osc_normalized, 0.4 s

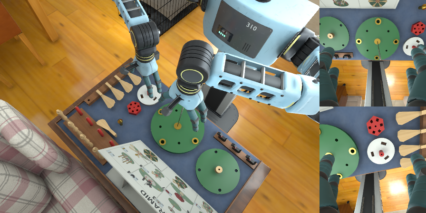R 433 -153 214, 3 -1 -100, -22 -98 0, 112, tips 19 -66 131, 19 66 131, -19 66 131, -19 -66 131. L 478 48 320, 0 0 -100, 0 -100 0, 112, tips 19 66 131, 19 -66 131, -19 -66 131, -19 66 131. Base. Camera 727 169 884, -34 -28 -90, -68 73 3

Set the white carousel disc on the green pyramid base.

[-0.038, -0.077, -0.198, 0.145, 0.222, -0.138, -0.65, 0.000, 0.077, 0.000, 0.000, -0.076, 0.000, 0.000, -0.076, 0.000, 0.000, 0.075, 0.000, -0.052, 0.250, -0.030, -0.058, -0.019, 0.255, -1.00, 0.000, 0.000, 0.000, 0.000, 0.000, 0.000, 0.000, 0.000, 0.000, 0.000, 0.000, 0.000, 0.000, 0.000, 0.000]
